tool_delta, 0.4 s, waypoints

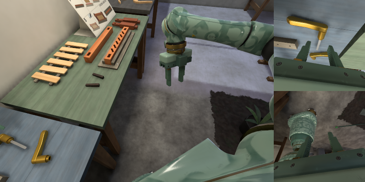R 157 381 341, 14 93 -35, 92 1 40, 48. L -490 423 133, 38 91 -14, 34 0 94, 48. Base. Camera 494, 0 80 60, 100 0 0

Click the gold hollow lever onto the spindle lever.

R500500500 L521502551499504499494
